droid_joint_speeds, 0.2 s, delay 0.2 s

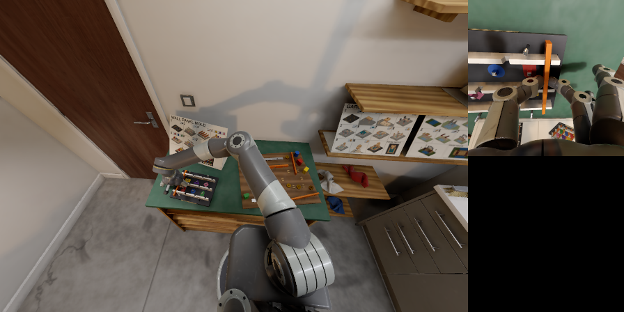R joints -21 85 64 81 -111 74 1, 433 553 903, 15 7 -99, 13 99 9, 3, tips 0 -15 175, 30 95 176, 0 11 178, -30 95 176. Torso joints 930. Base. Camera 14 164 1791, 60 6 -79, 9 -100 0

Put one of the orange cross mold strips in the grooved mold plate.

[0.01, -0.05, 0.01, 0.03, 0.03, 0.02, -0.01, 0.89, 0.000, -0.040, 0.001, 0.000, 0.035, -0.020, 0.000, 0.042, 0.001, 0.000, 0.036, -0.017, 0.001, 0.000, 0.000, 0.00]
